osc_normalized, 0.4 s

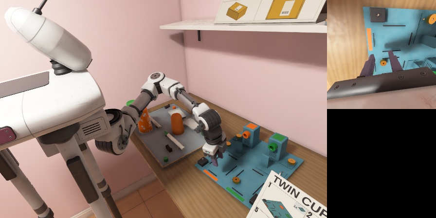R 606 -200 901, 16 0 -99, 93 33 15, 37. Base. Camera 184 -650 1508, 37 80 -48, 86 -48 -15

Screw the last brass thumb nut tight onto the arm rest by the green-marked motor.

[0.000, 0.000, 0.000, 0.000, 0.000, 0.000, 0.32, 0.152, -0.421, 0.000]
